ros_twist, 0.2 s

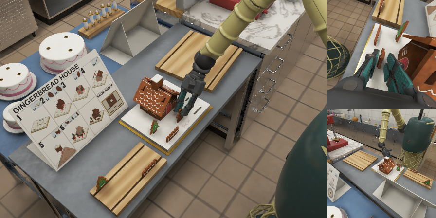R 653 54 72, -10 65 -76, 99 15 -1, 24. Camera 65 692 1082, 48 -44 -76, -68 -73 -1

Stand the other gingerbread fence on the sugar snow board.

twist: {linear: {x: -0.003, y: -0.048, z: 0.110}, angular: {x: 0.00, y: 0.00, z: 0.00}}
gripper: {position: 0.024}
